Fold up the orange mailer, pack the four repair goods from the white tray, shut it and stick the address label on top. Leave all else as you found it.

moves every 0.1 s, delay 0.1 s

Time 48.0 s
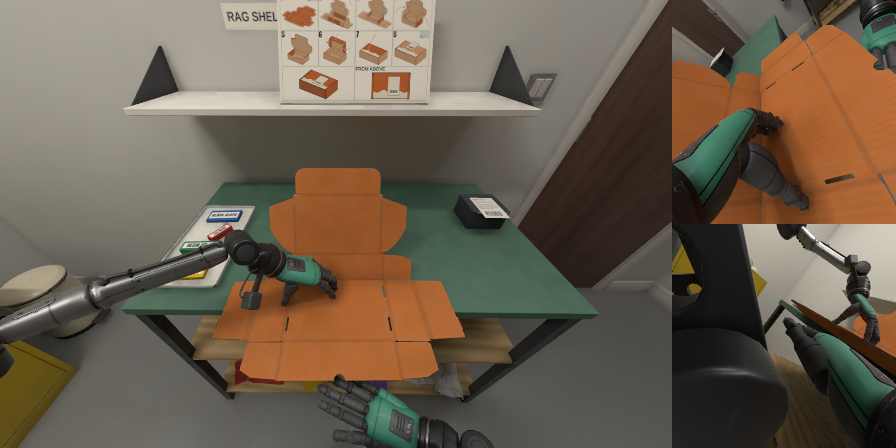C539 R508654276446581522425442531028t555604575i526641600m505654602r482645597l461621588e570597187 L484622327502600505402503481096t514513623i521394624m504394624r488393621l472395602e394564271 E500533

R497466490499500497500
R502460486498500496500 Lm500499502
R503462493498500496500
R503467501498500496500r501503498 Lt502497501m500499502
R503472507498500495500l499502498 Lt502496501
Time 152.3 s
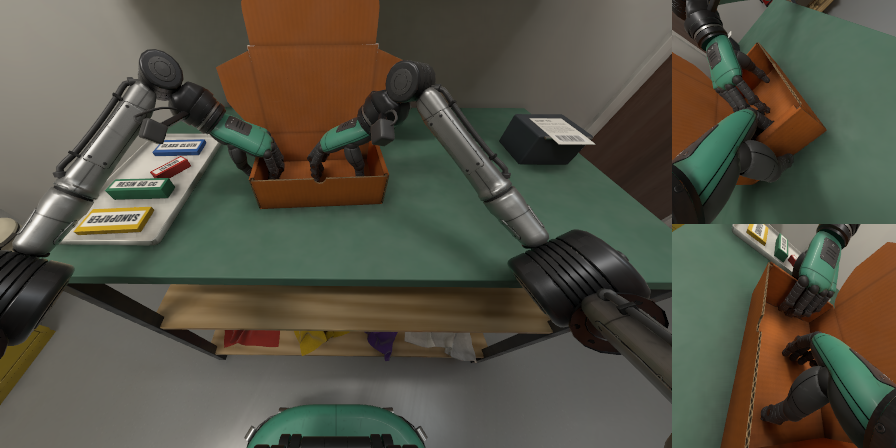C550 R503578346500600503405499531080t516499625i521594625m504595625r488595622l473595607e573565282 L461577344500600507400500500003t515459623i520441624m504441625r488442619l472443608e406560274 E500533

Rt497501499
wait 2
Rt496502500
Rm500499501
Rt496502501
hold
R500501501500500500500 L500501501500500500500
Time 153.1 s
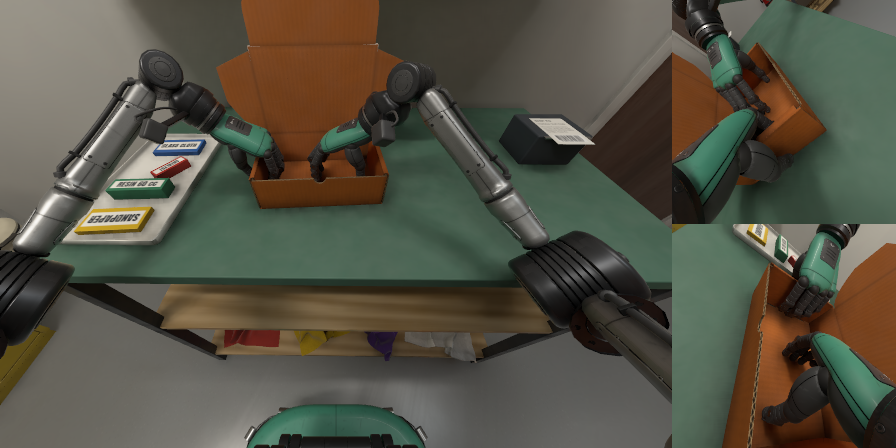C550 R503578346500600504405499531080t516499624i521594625m504594625r488595622l473595607e573565282 L461577345500600507400500500003t515459623i519441624m504441625r488442619l472443608e406560275 E500533

hold
Rt499500500
Rt501499500
Rt502499500
Rt503499500 Lt500470485l503503499
hold
Rt503499499m499500499
Rt503499499 Lt500470484m501511495l501502499
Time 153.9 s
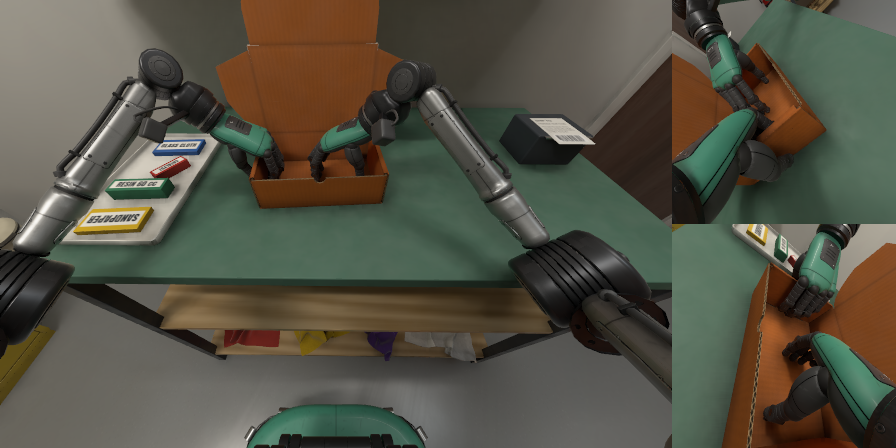C550 R503577346500600504405499531079t514500625i521594625m504594626r488595622l473595607e573565281 L461577344500600507400500500003t515459623i519441624m504441625r488442619l473443608e406560274 E500533

hold
R500500500 L500500500500500500500
Rm501500500
hold
Rt501500501
hold
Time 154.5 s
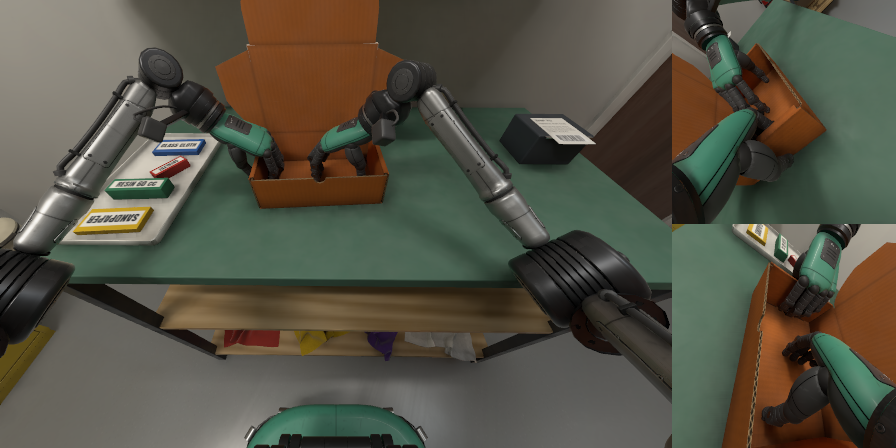C550 R503578346500600504405499531080t516499624i521594625m504594625r488595622l473595607e573565281 L461577344500600506400500500003t515459623i519441624m504441625r488442619l472443608e406560274 E500533

Re503496501
Re512488503
Re518480504
R500501500500500500500t500501500e519477504
Re518475503
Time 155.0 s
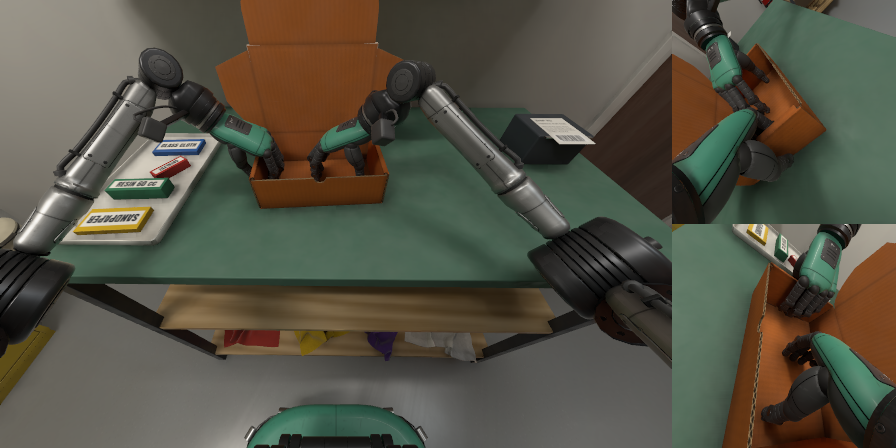C550 R502577346500600504405499531080t516499625i521594625m504594625r488595622l473595607e577560282 L461577344500600506400500500003t515459623i519441624m504441625r488442619l472443608e406560274 E500533

R501501499t499501500e516475502
Re514475502
Re511477502
hold
hold
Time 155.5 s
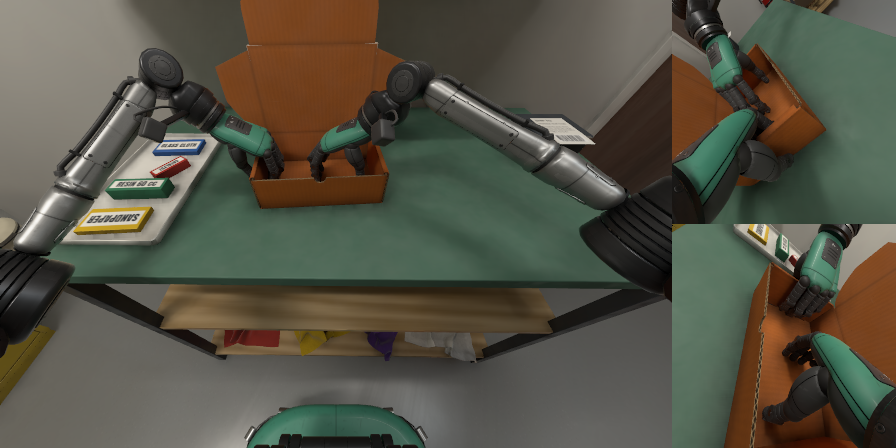C550 R502577346501600504405499531079t515500624i521594625m504594625r488595622l473595607e585546284 L461577344500600506400500500003t515459623i519441624m504441625r488442619l472443608e406560274 E500533

R500507500 L498499499512496495500
R501511500 L497498498524493490500
R501512499 L496497499529496488500
R501512500m500500501 L496498502530501489500
L497499504530503492500i501514495
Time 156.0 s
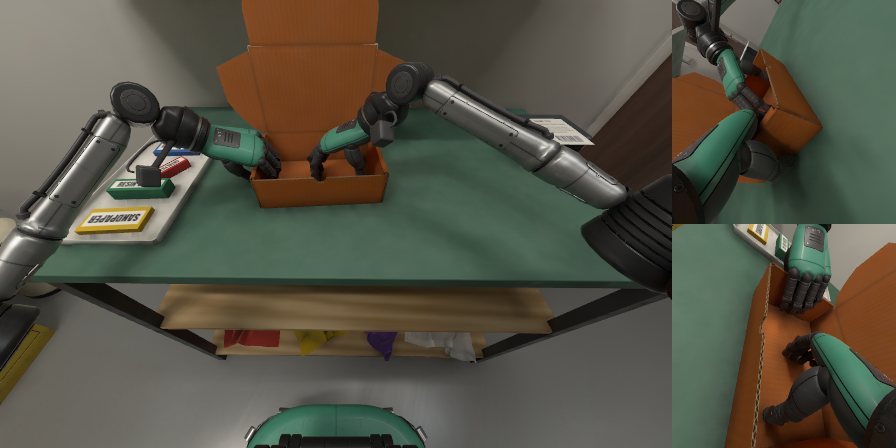C550 R502577347500600504405499531080t514499624i520594625m504594625r488595622l473595607e586546284 L461578345512592538401514498003t515459623i520441624m504441625r487439620l471439609e398567263 E500533

L497500504527503494500
R502513500499500500500 L497506505518502497500
L497513507510501498500t496468483i499511496m500510495l500506498
L497515507t503463479i498517493r500501500l500503499
Rt502500500m501498502
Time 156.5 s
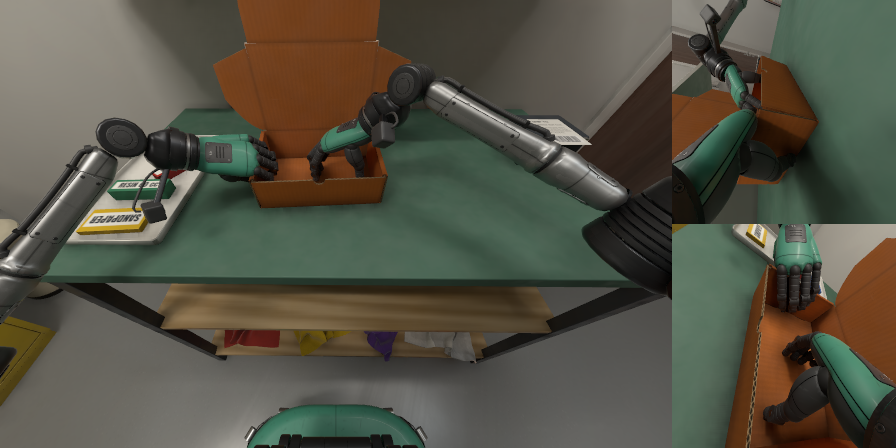C550 R502577347499600506405497531080t514500624i521594625m503596624r488595622l473595607e585547285 L461576346519579558402519505004t518461624i522442624m504442625r487440620l473438609e393572254 E500533

hold
Rm501498502
R500514501 Lt501467481i497516493m501510495l500503500
Rt502499500 L498515505511502498500t499474487i498512495m501507496r500501500
Rm501498501 L498517505512502499500t498479491i499509497m501506497
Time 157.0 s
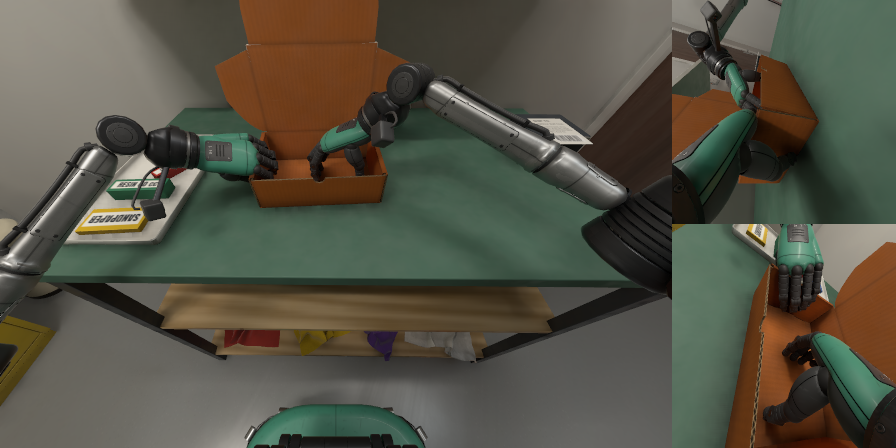C550 R502577347499600505405498531080t514500624i521594625m504595625r488595622l473595607e585546285 L461577346518580557402519504004t520460623i521442625m504441625r487439621l473437610e393571254 E500533

Rt503500500m501498501 L498519505t497483493i499507498m500505498r500501500l499503499
L498521504t497486494i499506498m500504498
Rt503499501m501497501 L498521504t496487495i499505498r500501500
R498502503500500500500 L498503503500500500500t496489496i500504498l499502500
hold
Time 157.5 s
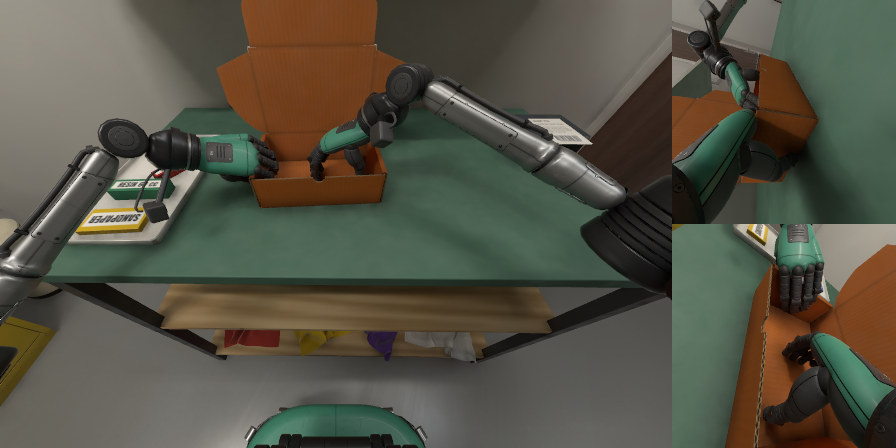C550 R502577347500600505405499531080t514500624i521594625m504595626r488595622l473595607e585546285 L461577347517581556402519503005t520461623i521441625m505440626r487438621l473436609e393572254 E500533

Rt503499500 L499502504506501498500
Rt501501500 L500502500m500504498
R501503500 L500502501
Rt500501500
R500502500m500498500 L499502501504502498500t499478490i499510496m500507497r501503499l500504499
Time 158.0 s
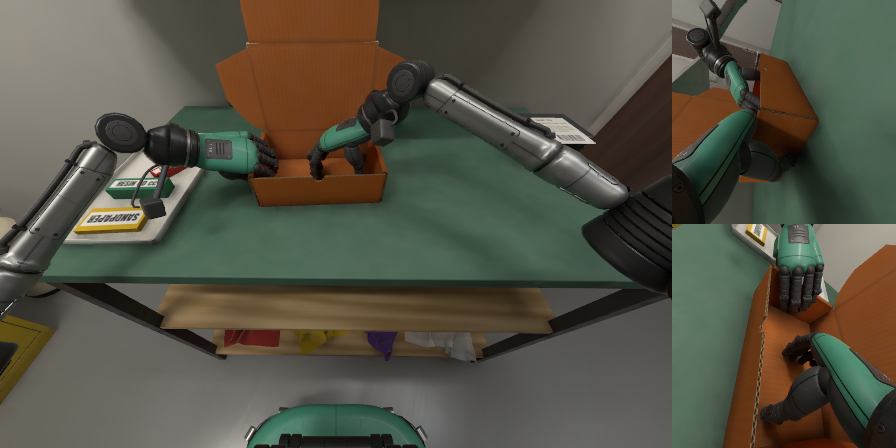C550 R502577347499600505405498531081t517498625i521594625m505594626r488595622l473595607e586546284 L461576346517581556402519503006t520461624i521441624m504440625r487438621l473436610e394571254 E500533

R501500500t499501500 L498500501505504497500t501466481i499517493m500510495r501505499
R502500497497496499500 L498499501505504497500t502464479i499518493m500511495l500504499
R504501491494491499500m499499499
R505502487492487500500t498500499 Lr500505498
R505503485491485500500t499500500 Li498517492
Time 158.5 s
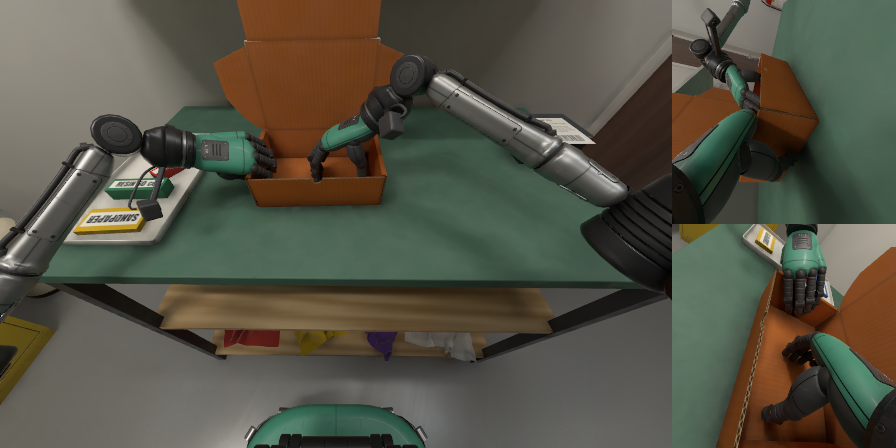C550 R503576344499600500403499523080t516499625i521594625m504594625r488595622l473595607e585546284 L461576346521579558402520507004t520460623i522442625m504440625r488439622l473436610e393572253 E500533

R505503486491486500500
R504503488492488499500m501499501
R502503487494492499500 L499501499502501498500
R501502483496496499500 L499501496502503498500
R500502479497500499500e510502495 L499502492501505498500
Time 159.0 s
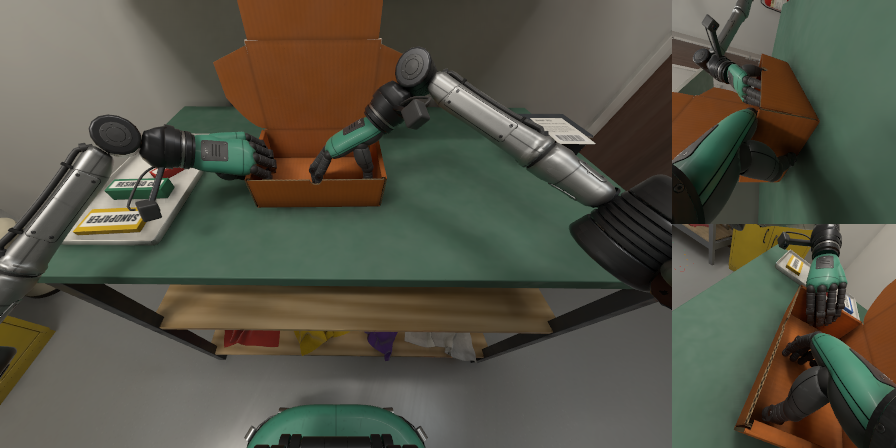C550 R505576336499599488400499503080t515499625i521594625m504594625r488595622l473595607e583547285 L461576346522578558402520509004t519460623i522442624m504441625r487439621l473436610e393572253 E500533

R498502478498503499500e514501493 L499502489501505498500
R497502479499504499500m501499501 L499502488501505498500
R498503482499504499500 L500502490501505498500
R499502488 L500502493501504499500
hold
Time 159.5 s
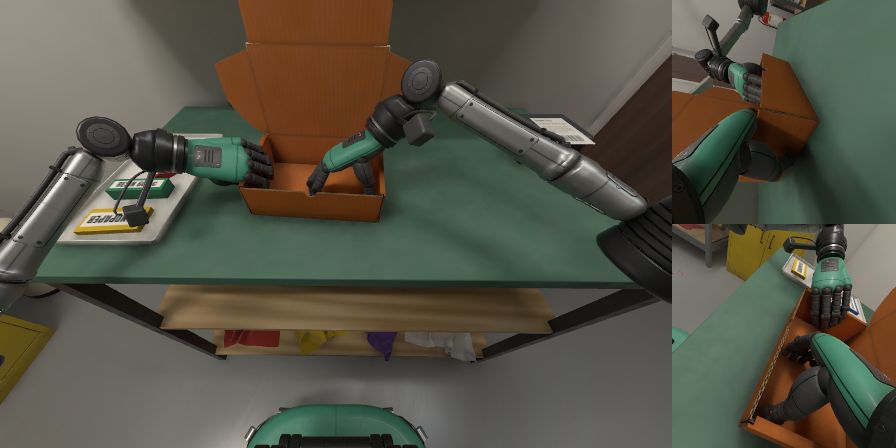C550 R504576326498599486400500509080t515499625i521594625m504594625r488595622l473595607e590548281 L460576341527578556404520517004t519460623i522442624m503441625r487439621l473436610e392572251 E500533

R498502508502502499500
R497502523506506498500m500499500
R497502534509508498500m499500500
R497503537511508498500m498501500
R498506528508506498500
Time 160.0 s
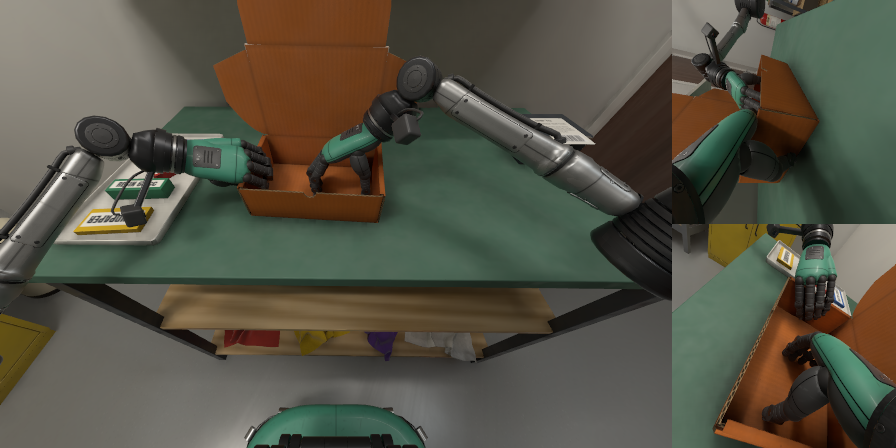C550 R503576337499600496402500518079t515499625i521594625m506593625r488595622l473595607e588547282 L460576340526579556403519517004t519460623i522442624m503441625r487439621l473437610e392571250 E500533

R499511513504503498500m497502501
R500512503 L501501499502501497500
hold
R501509501m498501501
hold
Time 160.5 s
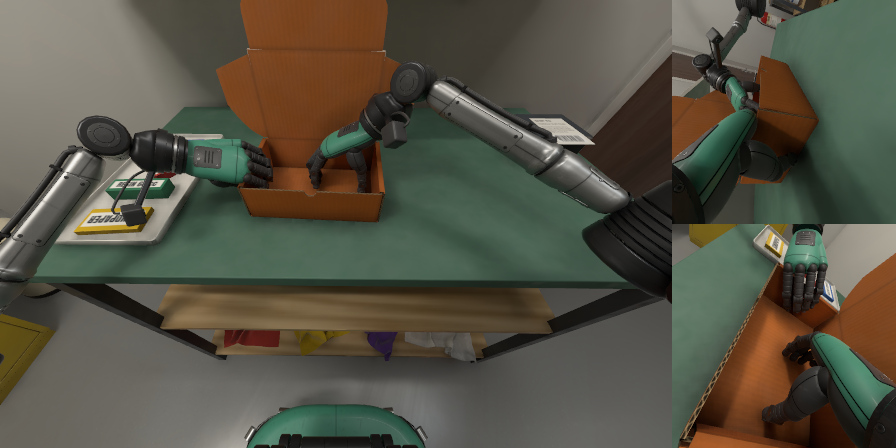C550 R503577342499600502402499521080t515499625i521594625m504595625r488595622l473595607e586547283 L460577340525580554403520516004t520460623i522442624m504441625r487439621l473437609e392571251 E500533

Lt502465481i498516493m501509496
R501510500 Lt500482492i499508497m501504498r500502499l500502500
R501513500499500500500 L501497499t500501500i501500500m499500500r500499500l500499500
R502514501 L501496499i500499500m499499500
L501495500t499500500i500498500m500498500r500498500l500498500
Rt499502499m500500501 L501487502495501499500t500500499i500498500m500497500r500497500l500497500
R502514501 L501474504484501501500t500501499i500497500m500497500r500496500l500496500
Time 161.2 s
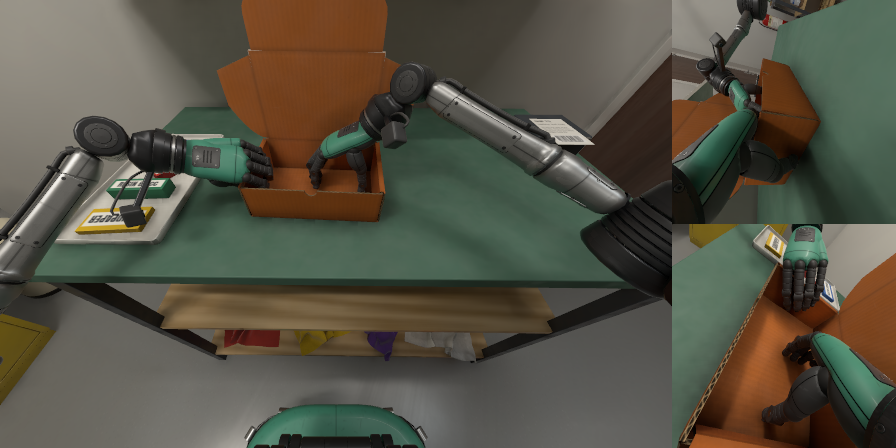C550 R503577342499600502402499521081t515498624i521594625m503594625r488595622l473595607e586548284 L460575340527578556404521518009t520464624i522440625m503440625r487438621l473436610e392572251 E500533

Rt499503500 L500464503477500502500t497511500i500490501m500492500r500491500l499492500
Rm500500502 L498459500476500501500t495519500i499485501m500487500r500488500l500489500
Rt499503501 L483465500480498497500t496520500i499483500m500485500r500487500l500487499
Rt499503501 L463478502485495491500t498512500i499490500r500491500l500491499
Rt499503501 L448488504490492488500t499505500i500497500m501495500r500496500l499496500
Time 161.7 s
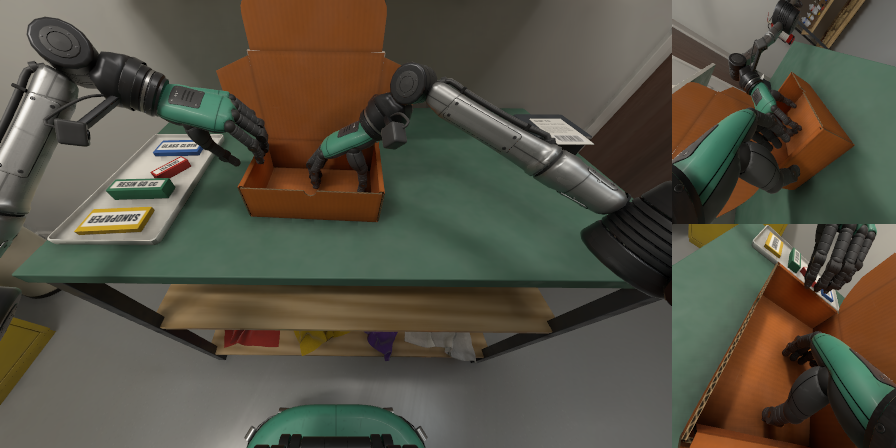C550 R502577342499600502402498521081t515498624i521594625m504595625r488595622l473595607e586548284 L457558339527593525404526509041t516481624i521424625m503425625r487424621l473422609e396561266 E500533

L444493506492491487500
L451497514493491488500e492495493
Rt499504500 L463499527495491489500e501492506
L480502540497493491500
Rt499505501 L498506551500495493500
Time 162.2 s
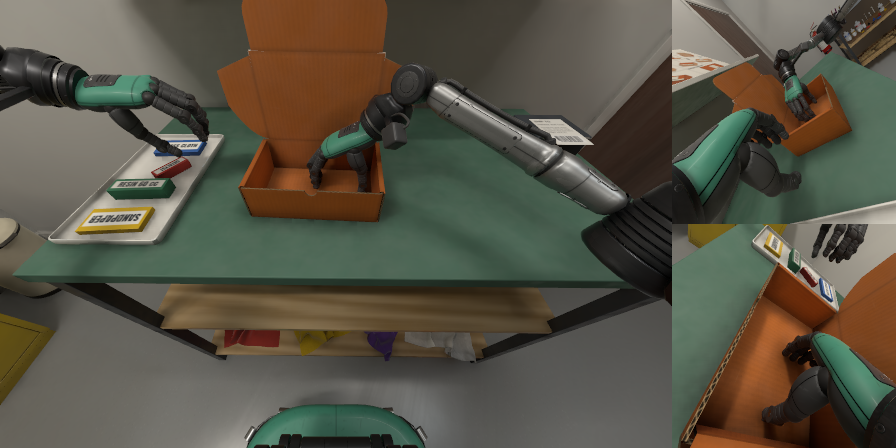C550 R503577343499600502402498522081t515498624i521594625m504595625r488595622l473595607e586548284 L432553344546587517413548489051t515486624i521421625m504421625r487420621l472418609e392558263 E500533

L510507556501495495500
L515507556501495496500
L527506541502497497500
L544504520
L536503499
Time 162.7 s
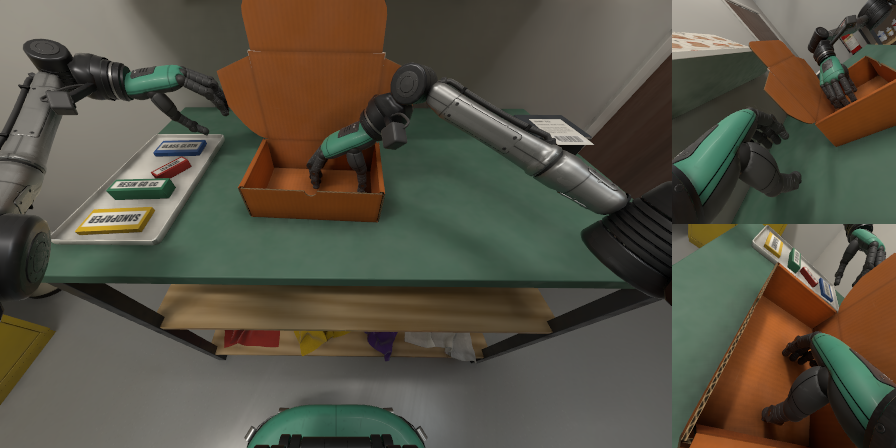C550 R503577342499600502402498522081t515499625i521594625m504595625r488595622l473595607e586548284 L438555369554582520420558483051t515486624i521421625m504420625r487420621l472418609e408549281 E500533

Rt498505500 L512501482500500501500
Rt498505500 L497501476500503500500e481515481
L497501478500506500500i499499500
L504500481500508500500
Rt498506501m500499501 L510498482500509500500i500499500
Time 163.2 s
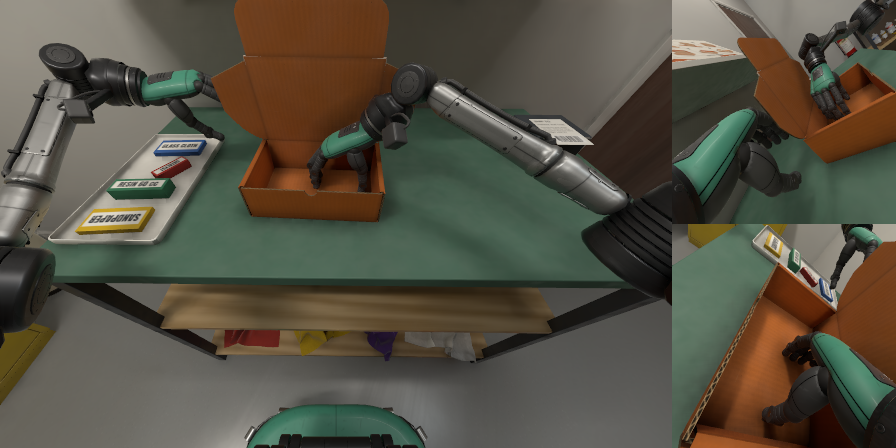C550 R503577342499600502402498522081t515498624i521594625m504595625r488595622l473595607e587548284 L445555361554582519419557486051t515486624i521421625m504420625r487420621l472418609e404557275 E500533

L514496483500509500500
L518496484500509500500
L523497482500507500500i502496500
L528498476500504500500
Rt498507500m500499500 L529500478
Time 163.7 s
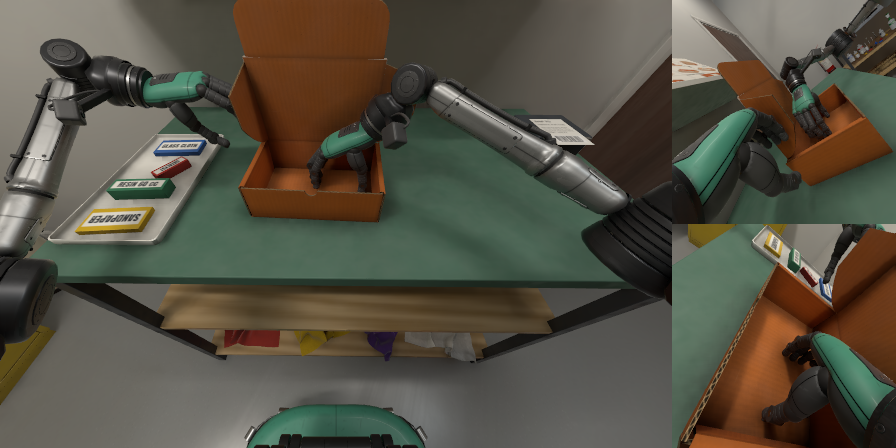C550 R503577342499600502402498522081t515498624i521594625m504594625r488595622l473595607e586548284 L453553351556582511418557498049t515486624i521422625m504423625r487420621l472418609e403561273 E500533

L529503487i500501500
L525504497499501500500
Rt498508501 L520503503
L512501505l500498499
Rm500498501 L505501504l499497499
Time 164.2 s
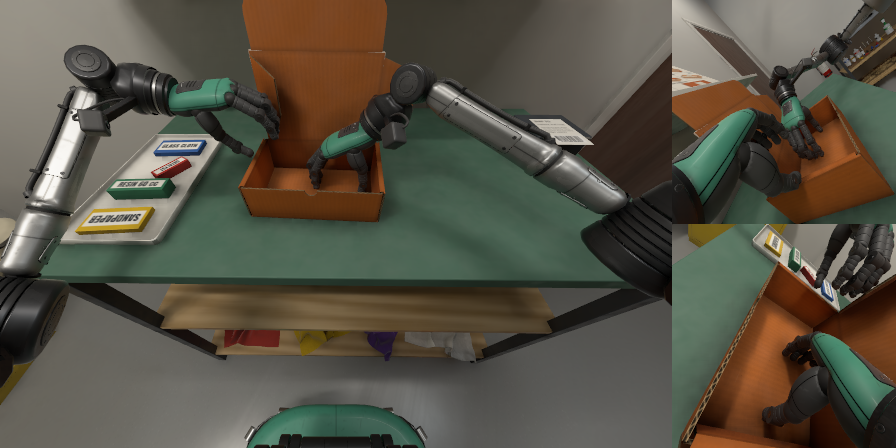C550 R503578342499600502402499522081t515499624i521594625m504595624r488595622l473595607e586548284 L467554344556582510418557499051t515486624i521421625m504421625r487420621l473420610e404566270 E500533

Rm500498502 L493501502
L479500501l499496500
Rm500497502 L470500509
L467501522
R501510501 L471501511498498503500l499501500e492487502
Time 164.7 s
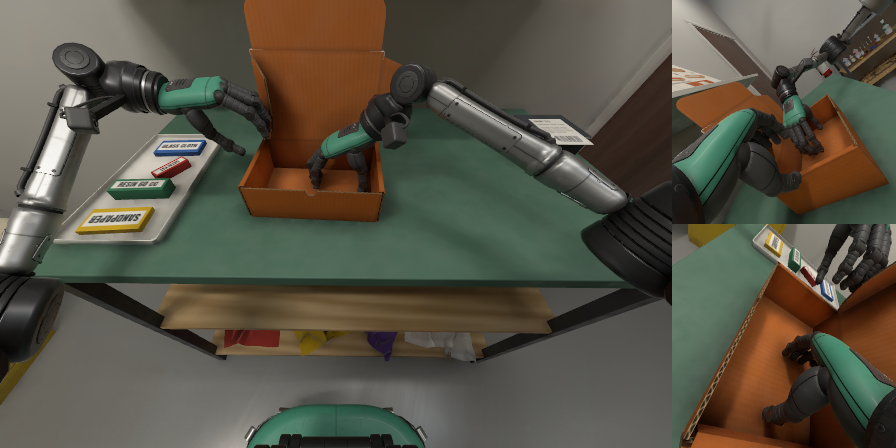C550 R503578343499600502402499522081t515499624i521594625m504595625r488595622l473595607e586548284 L460553345556582510418557499051t515486624i521421625m504421625r487420621l473416609e403564270 E500533

R501503501t498508501 L478501483497495508500l500502500e476497480
R501496501m500496501 L481501463496493511500e467502466
R500488500m500496501 L483499457495493511500e467499462
R500486499t501497500m500499500 L488500467496495508500
R500492499t502494499m500502499 L495499485
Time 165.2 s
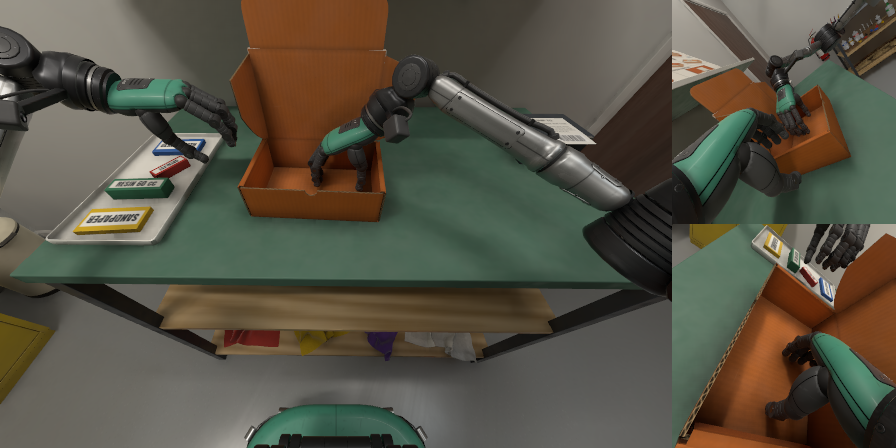C550 R503575342499600501402499522072t513506625i521594625m504592626r488595622l473595607e586546283 L447553335544589510411545488051t515486624i521421625m504421625r487420621l472418609e391561259 E500533

Rt502494499
hold
Rt500498500 L500501500499500500500
hold
hold
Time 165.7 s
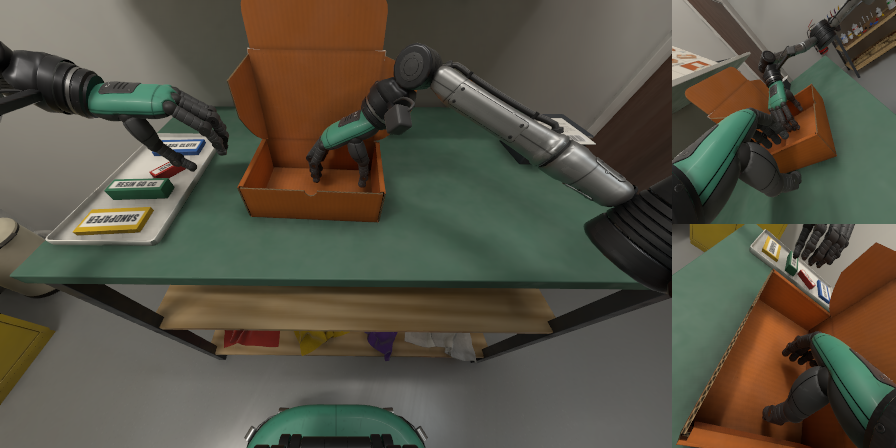C550 R503573342499600501402499521079t515500624i521594625m504594625r488595622l473595607e586545284 L445553331541591509410542486051t515486624i521421625m504421625r487420621l473418609e389561256 E500533

R500500498
hold
hold
R500498499i500498500l500499500 L502500499500500501500i500499500m500499500r500499500l500499500
R500485496t500506500i500493500m500494500r500494500l500494502e502491501 L509499498500499505500t500506500i500494500m500494500r500493500l500494500
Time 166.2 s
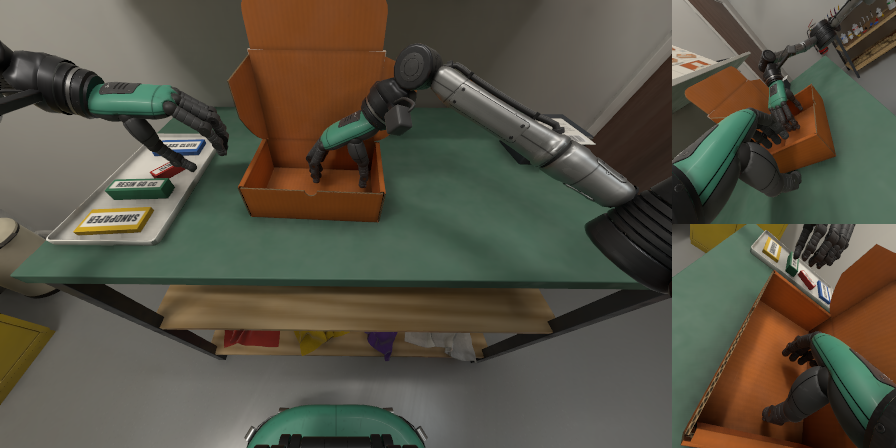C550 R503573341499600501402499521080t515499624i521594625m504594625r488595622l473595607e586546284 L445553331541591509410542486051t515486624i521421625m504421625r487420621l473418609e389561256 E500533

R501471491t500512500i500488500m500488500r500488500l500490502e504485501 L517498497500498509500t500511500i500488500m500488500r500488500l500490499
R503464486t500512500i500488500m500488500r500488500l499496500 L521496496500498510500t500513500i500487500m500487500r500487500l500490498
R506464483t500509500i500494500m500495500r500495500l499500499 L522496496499497511500
R518472485501501503500t500503500i500497500m500496500r500495500l499503498 L522497496499497511500l500496499
R530480489503502507500t500499500m500499500r500497500l499502498 L522497496500498511500
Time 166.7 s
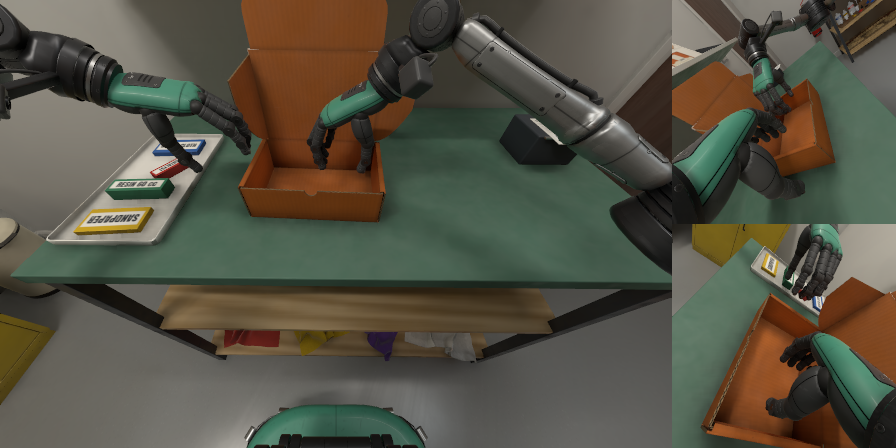C550 R504558336499600501402499521055t515512624i521580625m504582625r488583622l473582611e589539283 L453552330526596510405527482077t515499624i522407625m504407626r487406621l472406607e390558260 E500533

R541489494503502510500t500508500i500494500m500496500l499500498 L523497496500498511500
R546494497503502512500t500501500i500499500m500499500l499504499 L523497497500497511500
R548498498504503513500t500508499i500497500m500497499l499500499e538509463 L522497497499497511500
R549499499504503513500t500498500i500503500m500501500e536506460 L523498497499498510500
R549499499504503513500i500502500m500501500l500497499e530505460 L529503503
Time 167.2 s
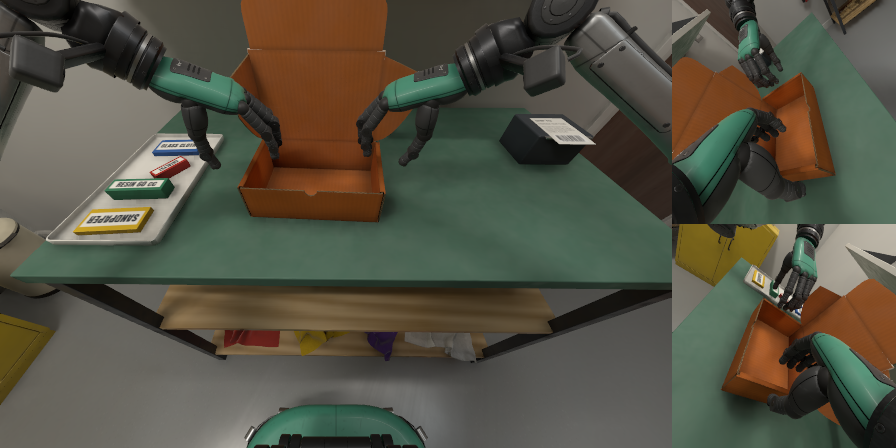C550 R525552332481598509405479525047t515516624i521577625m504579625r488580622l472585610e608543268 L464551328504599509403506477080t515501624i522406625m504406625r487405621l473405607e395553269 E500533

R548500501504503512500l500499500e524503463 L535510509
R544501507503503511500 L531519512500500500500
R537502514503503511500 L523527513
R525503526503503509500 L511532512
R514505536503503507500 L503536510
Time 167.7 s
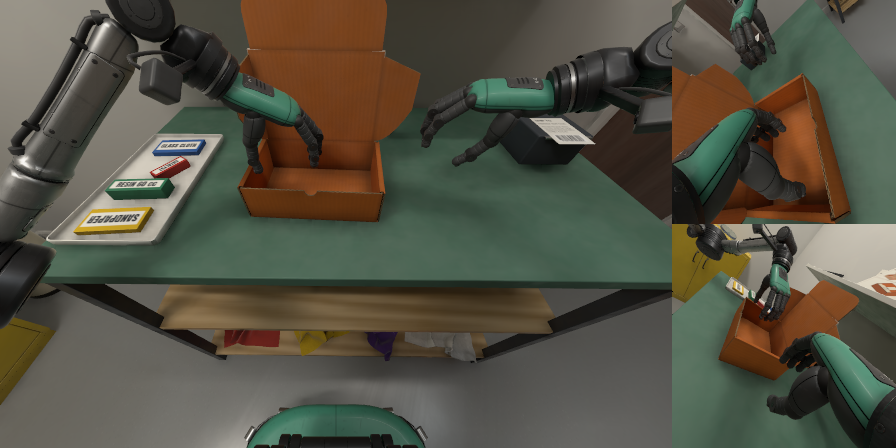C550 R549552336460590518414456527050t515515625i521579625m504580625r488580622l472582609e620545250 L480559332499600509403501477080t515501624i522406625m504406625r487405621l473405607e405555276 E500533

R504506542502503506500 L499537509
R498505545502504504500e478507530 L499535509
R492505544502504503500e476503531 L500526505
R486505539502503503500e475502529 L500517501
R472503526 L500513500
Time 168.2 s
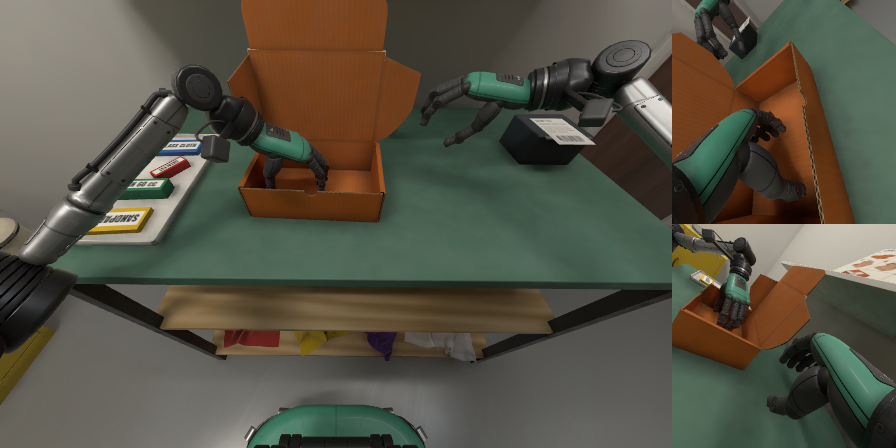C550 R551555358452584525421446530050t515515625i521579625m504580625r488580622l472582609e610550263 L481577337499600509403501477080t515501624i522406625m504406625r487405621l473405607e405562273 E500533

R462501510 L499515500
R474501492 L498516500t500499501
R493501478500499500500 Lt501498501
R501500475500496500500
R497499479500493500500
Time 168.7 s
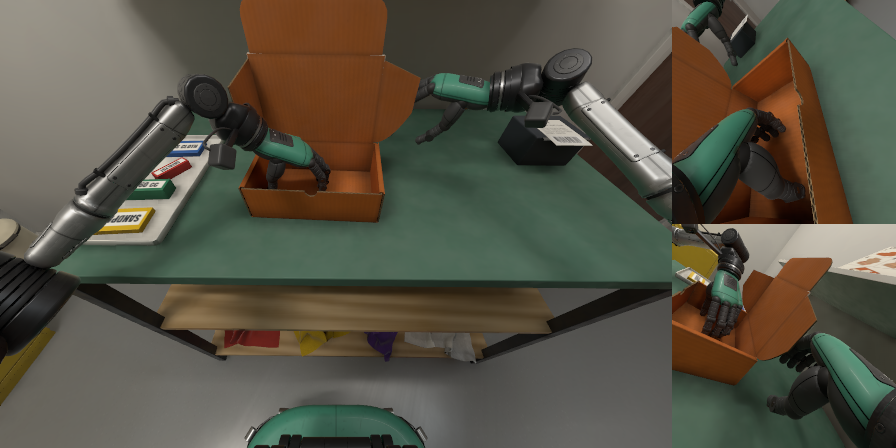C550 R540556360451583526423444530050t515514625i521579625m504580625r488580622l472582609e606553268 L481578338498599510403501476081t514502624i521406625m504406625r487405621l473405607e406562274 E500533

R490497483500492500500
R485495485499491500500 Lt502497501
R480494486499491500500i501502500e498497505
R476494486500491500500
R471496482500494500500i502505501
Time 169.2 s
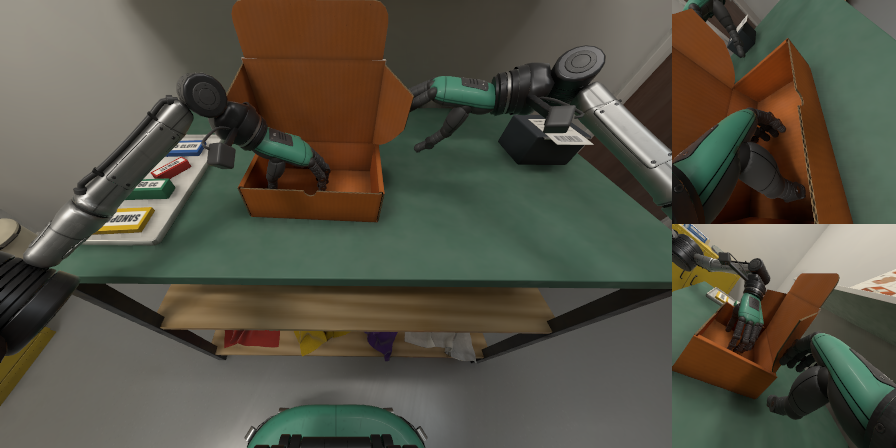C550 R535554350448583519419445519048t515514625i520576625m504580625r488580622l472582609e608553266 L481578338498599510403501476081t514502624i521406625m504406625r487405621l473405607e405562274 E500533

R468497480 Lt502496501i500499501
R467500485
R470502495i500499500m500504501
R476503503m500501501 Lt502495501i500501500m500501500
R483502507m500499500 Lt502488501i500506500m500503500
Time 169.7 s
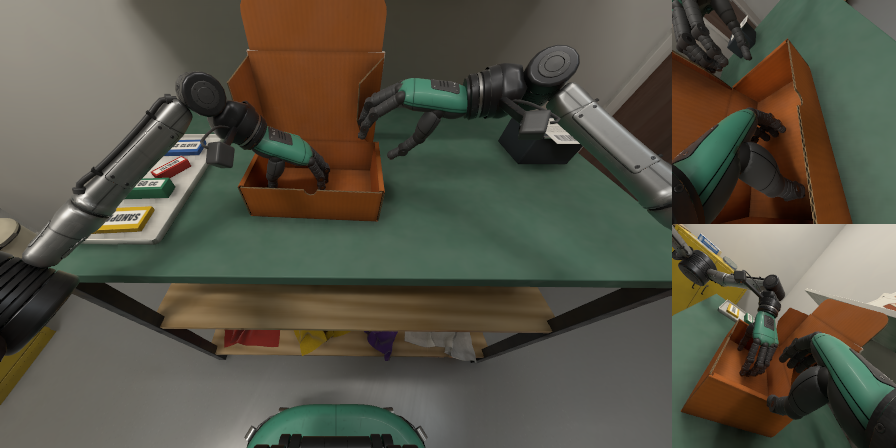C550 R520552341447583516418444515051t515514625i522580626m504580625r488579622l473580609e606554267 L481577338498599510403501476080t514501625i520406626m504406625r487405621l473405607e405562274 E500533

R491501506m500499500l499503500 Lt502478501i500511501m500506500
R499501503i499500500 Lt502476500i500513500
R512500501e507496494 Lt502479501i500512501
R525500501l499503499e511495490 Lt502484501i500508501m500499500
R533500510e507497494 Lt501489501i501504501m500498500
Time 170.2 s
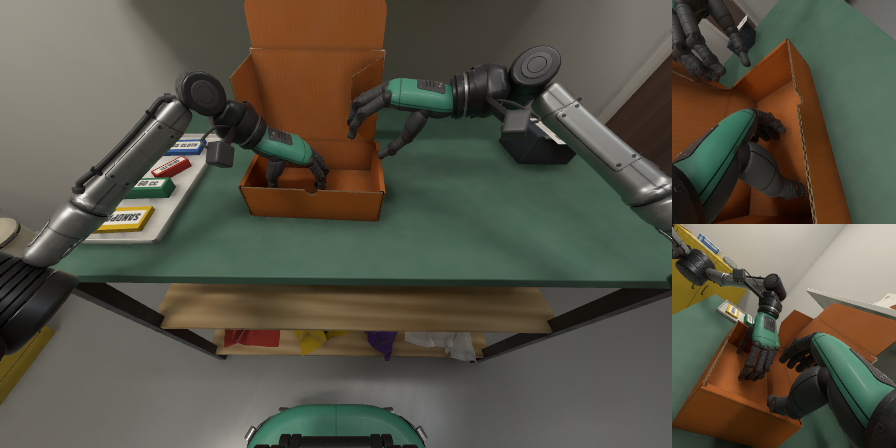C550 R518552342447583516418444515050t515514625i521580626m504579626r488580622l473582610e606553268 L481577338498599510403500476074t514499625i520408626m504411625r487405621l473405607e406562274 E500533

R534502517499500499500e503497499 L500516502t501492500i501502500m500497500
R526502498497502496500l500499500e513492489 L500509502t501494500i501500500m500497500
R516501471494505492500 L499501501t501496500
R512499456493507489500 L500493500t500497500i500499500m500498500
R511498456494507490500 L500486499t500499500i500499500
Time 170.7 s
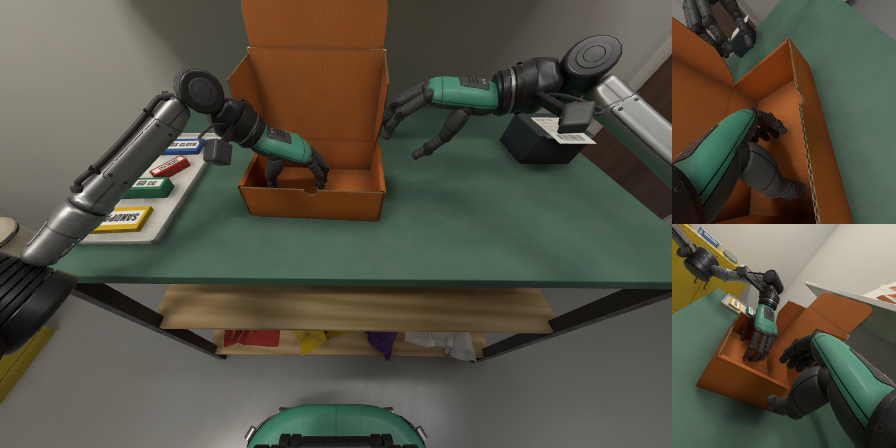C550 R532552338452587515416450520050t515514625i521580626m504579626r488580622l472583609e613549260 L481577337499600509403501476075t515498625i521409626m504408625r487405621l473405607e406562273 E500533

R507499472496504494500 L500487499t500504500i500497500m500498500
hold
hold
hold
R500500500
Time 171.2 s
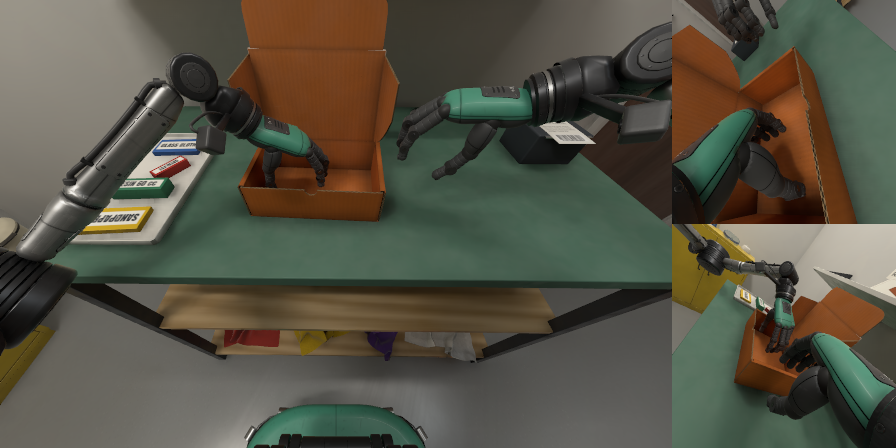C550 R536552326462592512413460529050t515514625i521580626m504579626r488580622l472583609e620544250 L481573337499600509403501477080t515501625i521406626m504406625r487405621l473405607e406560274 E500533

hold
L500500498
L500500497
hold
hold
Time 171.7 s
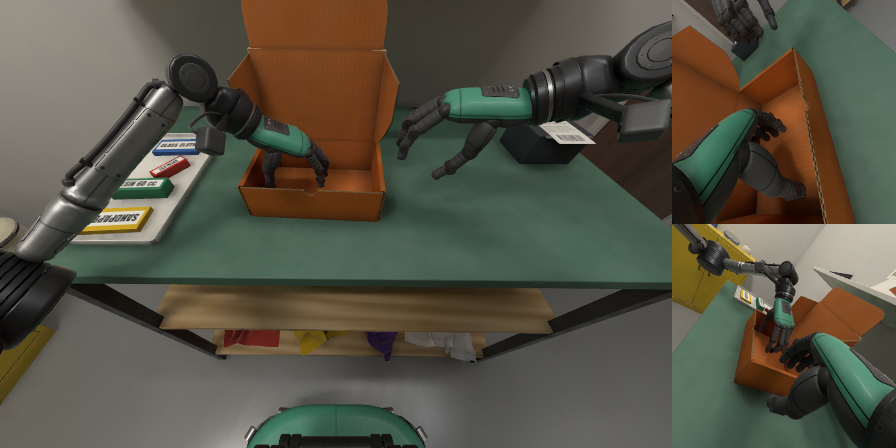C550 R536552326462592512413460529050t515514625i521580626m504579626r488580622l472583609e620545251 L481573336499600509403501477080t515501625i521406626m504406625r487405621l473405607e405560274 E500533

hold
R514497504492507498500t500501500i500499500m500499500r500497500l500497500 L499484495t500496500i500503500m500505500r500505500l500505502e497491502
R529495508483514496500t500506499i500497499m500498499 L498467490
R535494509480517495500t500502500i500497500m500498500r500498500 L496460485t500496500m500505500r500505500
R534495509479517495500t500504500i500497500m500498500 L491464481t500496500i500502500m500503500r500503500
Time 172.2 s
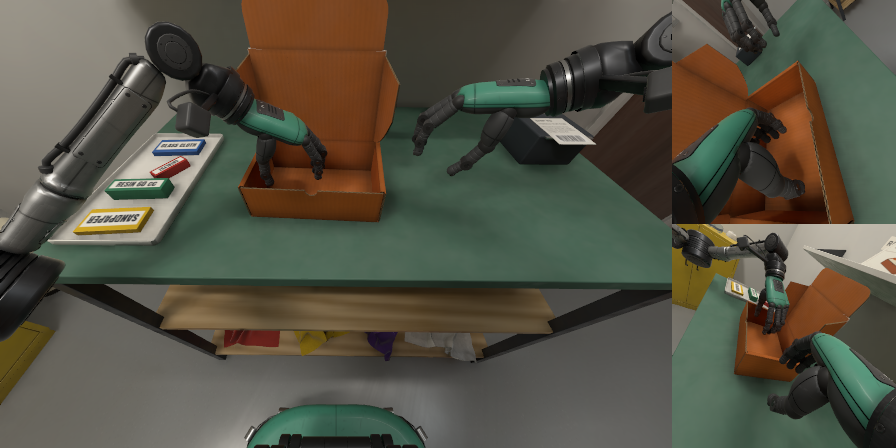C550 R544551328466594502417469546045t515517624i521577625m504578625r488577622l472580609e620543250 L480564333499600509403501477073t515497625i521408626m504410625r487410621l473410609e404557275 E500533

R534494509479517495500t500499500i501500500m500499500 L479472484i500502500
R531495509481516495500 L466480489500500500500i500502500
R519497506489510496500i500501500 L457490495i500502500
L452496498i500502500
L450499500t500498500i500499500m500501500
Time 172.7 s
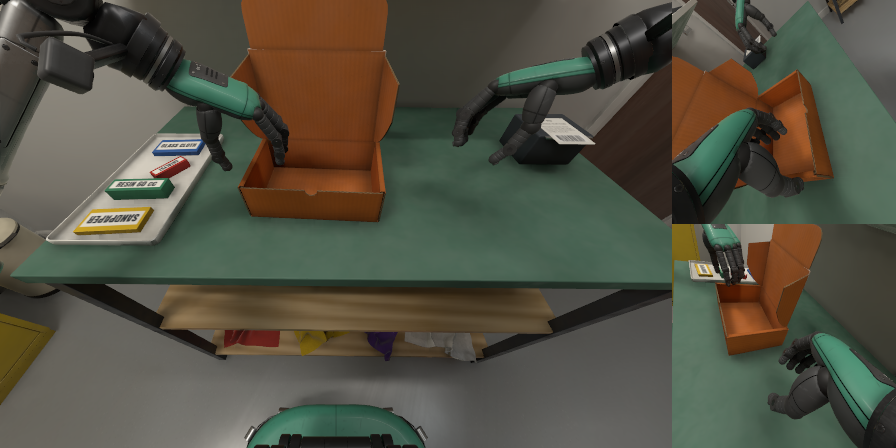C550 R559549331470593481431492572045t515517624i521577625m504576625r488577622l472580609e620539253 L464552327500600510403502476067t515494625i521411626m504412625r487412621l473410609e396553270 E500533

L450499501t500493500i500501500m500503500
R500500499500500500500 L451499501t500501500i500498500m499500500
L453499499500498501500t500496500i500502500m500501500
R500500500 L464501494499489499500t500503500m500499500e480492472
L475504490497479497500
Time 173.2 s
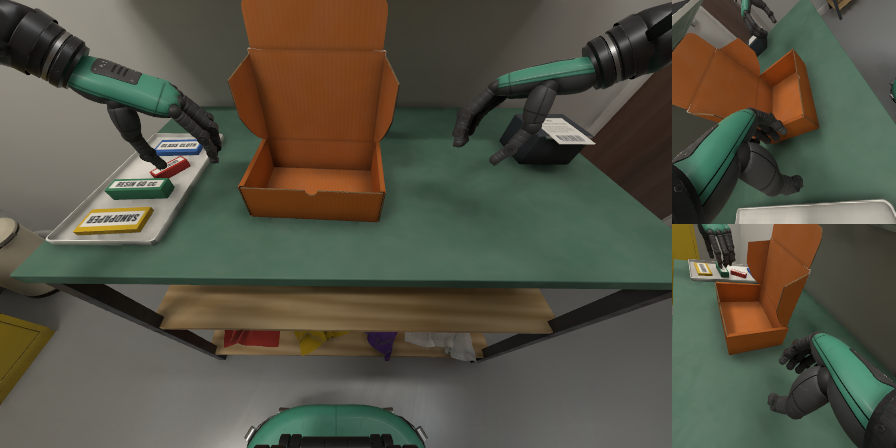C550 R559549331470594481431492572045t515517624i521577625m504576625r488577622l472580609e620539253 L437552327500600510404502473063t515491625i521412626m504414625r487412621l473410609e385550258 E500533

L480505487497474497500
L481505486497473497500
L481505486497474497500
L482505487498474497500
L485504488498476497500e492425447
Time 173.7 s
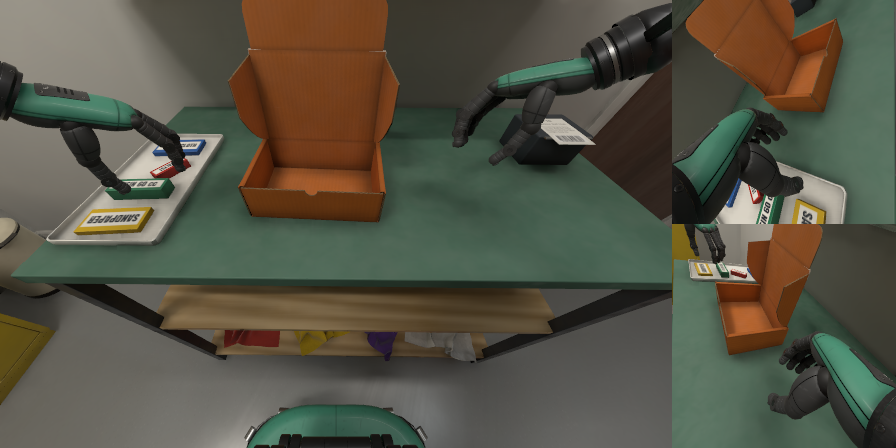C550 R558549331470594481431492572045t515517624i521577625m504576625r488577622l472580609e620539253 L426555320503600505428505431065t515493625i521413626m504413625r487412621l473410609e374541235 E500533

L486504488498477497500e503429455
L481504488498476496500e510445461
L479505488498474496500
L477506489498474497500
L477507490497474497500
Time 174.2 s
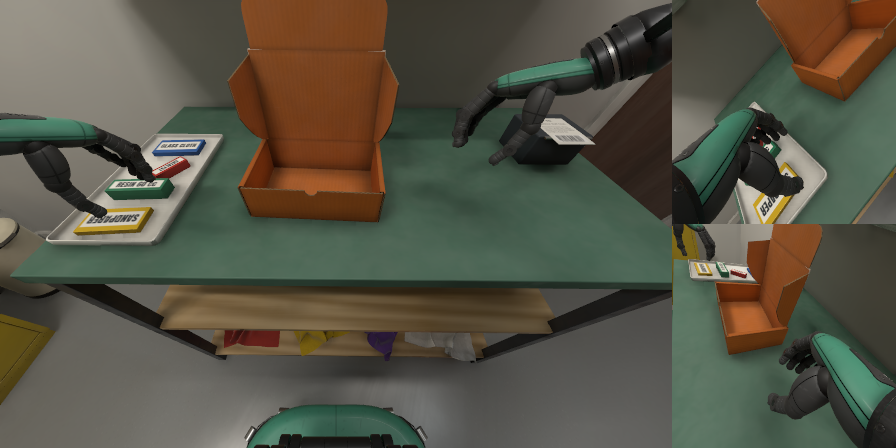C550 R558549331470594481431492572045t515517624i521577625m504576625r488577622l472580609e620539253 L417558314507600503467506406065t515493625i521413626m504413625r487412621l473410609e375508212 E500533

L473510495497476497500
L469515503498479497500
L468518514499486498500
L470519522500494500500
L479514518500498500500
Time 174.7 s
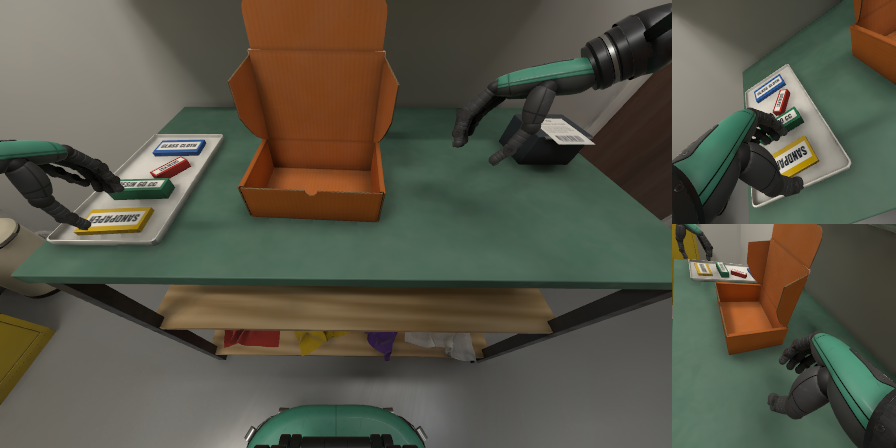C550 R558549331470594481431492572045t515517624i521577625m504576625r488577622l472580609e620539253 L401565316512599503503503400065t515493625i521413626m504413625r487412621l473410609e379499208 E500533

hold
L499499501
hold
hold
hold
hold
